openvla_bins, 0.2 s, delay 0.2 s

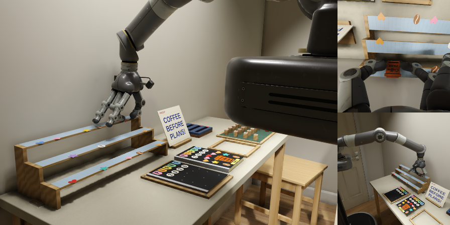R -150 23 1119, -6 97 22, -55 15 -82, 34, tips 0 -30 158, 30 124 157, 0 28 160, -30 125 157. Base. Camera 399, 2 -98 -21

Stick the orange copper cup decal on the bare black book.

128 129 128 129 128 127 58 128 128 128 128 128 128 128 128 128 128 128 128 128 128 128
